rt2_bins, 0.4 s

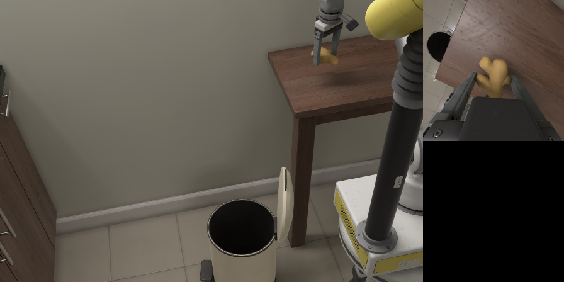R 600 17 873, 2 1 -100, 45 -90 0, 65. Camera -673 540 1864, 71 -8 -70, -18 -98 -7

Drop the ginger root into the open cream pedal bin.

0 89 195 114 129 124 128 67
